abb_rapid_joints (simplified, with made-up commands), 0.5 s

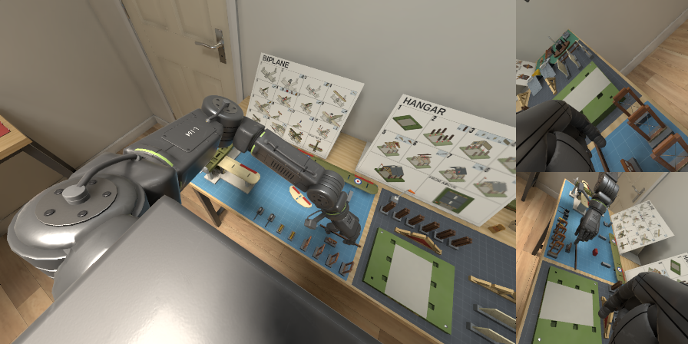R joints 80 115 -86 113 126 -68 -70, 300 -449 1043, 0 0 -100, 50 86 0, 28, tips 12 12 105, 13 67 105, 5 37 62, -9 34 55, -18 33 50. L joints 72 21 -105 107 66 -38 1, 359 -81 870, 0 0 -100, 1 100 0, 25, tips 13 -14 104, 13 -65 105, 5 -37 63, -8 -34 56, -18 -33 50. Torso joints 772. Base. Head 32 56. Camera 112 36 1430, 47 30 -83, 54 -84 0
T_ROB_R: MoveAbsJ [79.7,114.5,-85.7,113.3,126.3,-67.7,-69.8], v10, fine, tool0;
T_ROB_R: g_MoveTo 27.5;
T_ROB_R: Set_thumb [12.4,11.6,104.5];
T_ROB_R: Set_index [12.7,66.7,105.5];
T_ROB_R: Set_middle [5.0,36.8,62.3];
T_ROB_R: Set_ring [-8.7,33.8,55.3];
T_ROB_R: Set_little [-18.2,32.6,50.0];
T_ROB_L: MoveAbsJ [71.7,21.5,-104.8,107.3,65.8,-38.5,1.1], v10, fine, tool0;
T_ROB_L: g_MoveTo 24.5;
T_ROB_L: Set_thumb [12.6,-13.6,104.2];
T_ROB_L: Set_index [12.8,-64.8,105.1];
T_ROB_L: Set_middle [5.4,-36.7,62.5];
T_ROB_L: Set_ring [-8.4,-33.9,55.9];
T_ROB_L: Set_little [-18.2,-32.8,50.2];
Set_torso [772.0];
Set_base [0.0,0.0,0.0];
Set_head [32.4,56.3];

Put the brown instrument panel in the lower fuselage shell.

T_ROB_R: MoveAbsJ [79.7,114.5,-85.6,113.3,126.3,-67.7,-69.7], v10, fine, tool0;
T_ROB_R: g_MoveTo 27.9;
T_ROB_R: Set_thumb [12.5,11.6,104.5];
T_ROB_R: Set_index [13.0,66.8,105.4];
T_ROB_R: Set_middle [5.1,36.8,62.4];
T_ROB_R: Set_ring [-8.8,33.8,55.2];
T_ROB_R: Set_little [-18.0,32.6,50.1];
T_ROB_L: MoveAbsJ [71.4,21.0,-106.4,106.1,65.1,-36.8,1.3], v20, fine, tool0;
T_ROB_L: g_MoveTo 24.6;
T_ROB_L: Set_thumb [12.7,-13.6,104.2];
T_ROB_L: Set_index [12.6,-65.0,105.9];
T_ROB_L: Set_middle [5.8,-36.8,62.1];
T_ROB_L: Set_ring [-8.4,-33.9,56.1];
T_ROB_L: Set_little [-17.8,-32.9,49.9];
